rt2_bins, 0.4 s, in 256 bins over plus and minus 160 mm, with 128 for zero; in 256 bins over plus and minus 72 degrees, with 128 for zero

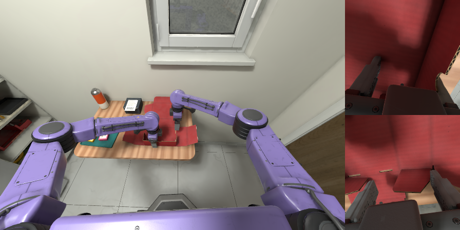R 579 -51 57, -4 0 -100, 100 -6 -4, 94. L 478 88 13, 3 0 -100, -100 6 -3, 74. Base. Camera 123 -3 676, 64 -3 -77, -4 -100 0

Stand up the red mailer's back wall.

0 99 131 143 128 133 128 1 128 128 128 128 128 128 55 128 128 128
